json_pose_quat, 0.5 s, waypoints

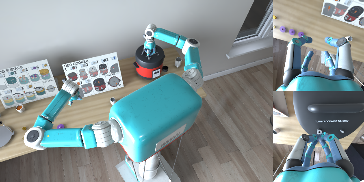R 520 -351 284, 2 0 -100, -80 -60 -2, 7, tips 0 -7 122, 8 0 122, 0 13 123, -12 0 123. L 443 298 321, 42 1 -91, 66 -70 29, 48, tips 0 31 123, 30 0 123, 0 -31 123, -31 0 123. Base. Camera -376 372 1356, 49 -33 -80, -57 -82 -1
{"right": {"position": [0.520, -0.351, 0.284], "rotation": [0.005, -0.893, 0.449, -0.007], "gripper": 0.007, "thumb": [0.000, -0.007, 0.122], "index": [0.008, 0.000, 0.122], "middle": [0.000, 0.013, 0.123], "ring": [-0.012, 0.000, 0.123]}, "left": {"position": [0.443, 0.298, 0.321], "rotation": [0.078, 0.899, 0.381, 0.198], "gripper": 0.048, "thumb": [0.000, 0.031, 0.123], "index": [0.030, 0.000, 0.123], "middle": [0.000, -0.031, 0.123], "ring": [-0.031, 0.000, 0.123]}, "base": [0.000, 0.000, 0.000]}

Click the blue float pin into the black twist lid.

{"right": {"position": [0.521, -0.354, 0.267], "gripper": 0.000, "thumb": [-0.001, 0.014, 0.106], "index": [-0.021, 0.002, 0.098], "middle": [-0.003, -0.022, 0.094], "ring": [0.023, 0.002, 0.094]}, "left": {"middle": [0.000, -0.030, 0.123], "ring": [-0.032, 0.000, 0.123]}}
